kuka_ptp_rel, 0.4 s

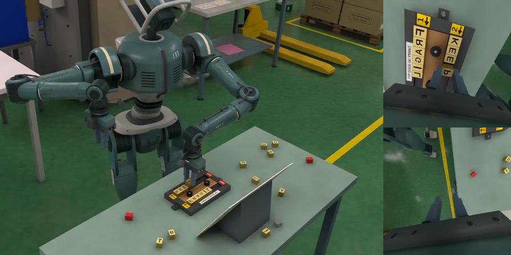R joints 70 88 -58 136 -81 99 120, 291 -327 260, 0 1 -100, 95 33 0, 28. L joints 73 12 -98 92 73 -78 8, 401 -14 55, 0 -1 -100, -96 -27 0, 25. Torso joints 494. Base. Camera 1587 -788 1163, -72 46 -52, 51 86 6

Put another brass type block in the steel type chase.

L: PTP_REL {A1 -0.57, A2 -0.90, A3 -0.32, A4 -1.38, A5 -0.08, A6 0.13, A7 -0.82}
L: GRIP(16.6)
